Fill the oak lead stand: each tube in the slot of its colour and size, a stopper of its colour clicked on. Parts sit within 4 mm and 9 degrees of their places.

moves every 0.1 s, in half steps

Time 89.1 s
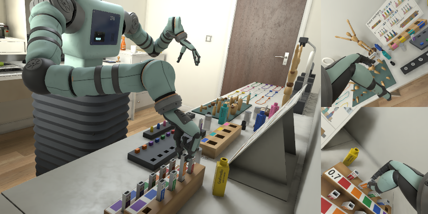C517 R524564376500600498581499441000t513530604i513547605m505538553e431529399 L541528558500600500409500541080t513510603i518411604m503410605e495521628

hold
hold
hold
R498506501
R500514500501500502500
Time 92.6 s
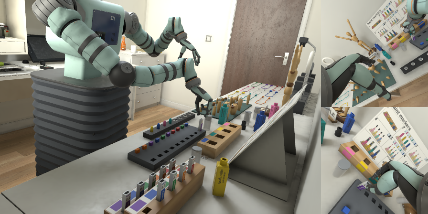C517 R554571483500600499583499444009t512524604i513555605m506537562e473532452 L541528559500600500409500541080t513510603i518411604m503410605e495520628

Re505494496
hold
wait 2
R496498498
hold
R496506498
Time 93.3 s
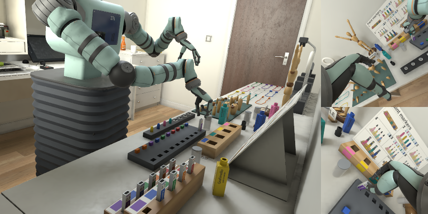C517 R554571483501600500583500444009t512524604i513555605m506537562e473532451 L541528558500600500409500541080t513510603i518411604m503410605e495520628

R496514498501502502500t500502500i500498500
R496518498t500504500i500496500
R498518497i500496500
R499514498t500504500i500495500
R497506500t500504500i500495500
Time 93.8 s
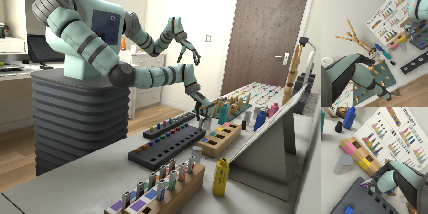C517 R554577483500600500582501443003t512528604i513550605m506537562e473533452 L541528558500600500409500541080t513510603i518411604m503410605e495520628

Ri500495500
Rt501500500i500498500
Rt501504499i501495498m500500499
Rt501509497i502491496m500500497
Rt501511496i502490496
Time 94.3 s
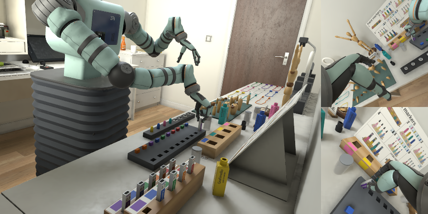C517 R554577483500600500582500443001t513529604i514547605m506537561e473533452 L541528558500600500409500541080t513510603i518411604m503410605e495520628

Rt501512496m500500497
Rt501511497m500500497
Rt501510497
Rm500500497
R496498498
